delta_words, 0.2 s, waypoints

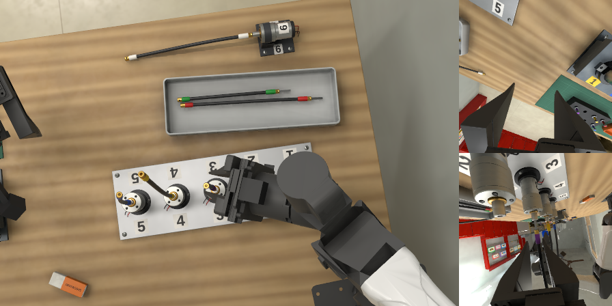R -21 701 24, -88 43 21, -23 1 -97, 26. L -319 693 83, 2 98 20, -91 10 -41, 75. Camera 1642, 0 99 10, 100 0 0

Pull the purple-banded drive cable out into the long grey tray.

R down 8 away 2 tipnear 1 cw 1 tipright 2 close 1 L right 0 tipaway 0
